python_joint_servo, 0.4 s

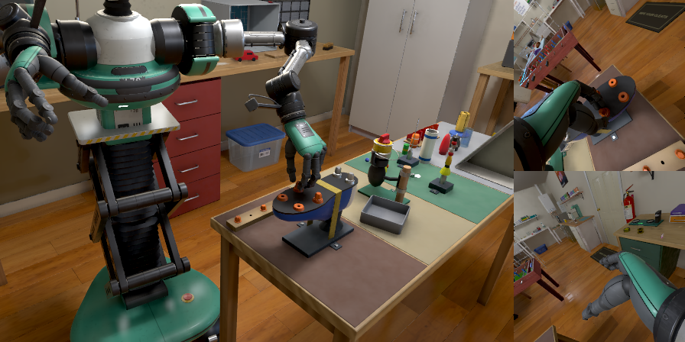R joints 61 64 -35 133 -141 78 -60, 526 -187 409, 63 56 -54, 70 -72 6, 96, tips 15 -12 123, 21 106 124, 4 106 125, -13 107 122, -28 104 102. L joints 107 71 -110 119 56 -61 65, 501 262 170, -1 -1 -100, -100 -10 1, 21, tips 15 -29 124, 23 -64 125, 7 -65 125, -10 -40 65, -22 -39 59. Torso joints 269. Base. Camera 1136 -254 614, -75 47 -46, 51 86 5
right.servo_j([1.071, 1.125, -0.617, 2.329, -2.462, 1.357, -1.040])
right.gripper.move(0.096)
right.move_thumb(0.015, -0.012, 0.123)
right.move_index(0.021, 0.106, 0.124)
right.move_middle(0.004, 0.106, 0.125)
right.move_ring(-0.013, 0.107, 0.122)
right.move_little(-0.028, 0.104, 0.102)
left.servo_j([1.870, 1.243, -1.915, 2.085, 0.986, -1.059, 1.128])
left.gripper.move(0.021)
left.move_thumb(0.015, -0.029, 0.124)
left.move_index(0.023, -0.064, 0.125)
left.move_middle(0.007, -0.065, 0.125)
left.move_ring(-0.010, -0.040, 0.065)
left.move_little(-0.022, -0.039, 0.059)
torso.move(0.269)
base.move(0.000, 0.000, 0.000)

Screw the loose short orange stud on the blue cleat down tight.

right.servo_j([1.072, 1.123, -0.618, 2.328, -2.462, 1.357, -1.042])
left.servo_j([1.849, 0.933, -1.894, 1.947, 1.023, -1.629, 1.997])
left.move_thumb(0.015, -0.028, 0.124)
left.move_ring(-0.010, -0.040, 0.066)
left.move_little(-0.021, -0.039, 0.058)
